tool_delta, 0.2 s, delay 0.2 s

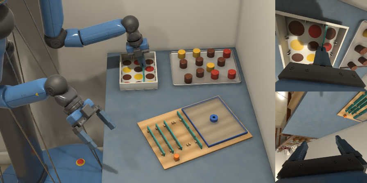R -164 1132 1023, 64 64 -42, 55 0 83, 94. L -30 1318 1623, 21 98 0, 98 -21 2, 3. Base. Camera 1358, -3 68 74, 100 4 0

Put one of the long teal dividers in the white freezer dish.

R500500500 L500498504509500500497 B500500500
